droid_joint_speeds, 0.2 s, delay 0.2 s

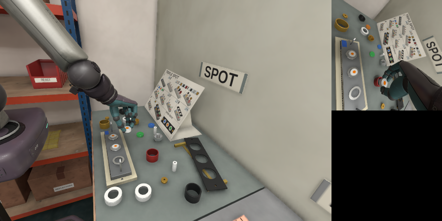R joints 5 9 -2 138 -83 -18 34, 408 17 166, 17 -21 -96, 74 67 -1, 20, tips 15 28 124, 24 63 126, 6 63 125, -10 42 56, -22 41 51. Torso joints 702. Base. Camera 322 -478 472, 39 81 -43, 91 -40 7

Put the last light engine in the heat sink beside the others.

[0.00, -0.01, 0.00, 0.01, 0.00, 0.00, 0.00, 0.94, 0.000, 0.000, 0.000, 0.000, 0.000, 0.000, 0.000, 0.000, 0.000, 0.000, 0.000, 0.000, 0.000, 0.000, 0.000, 0.000, 0.010, 0.000, 0.00]
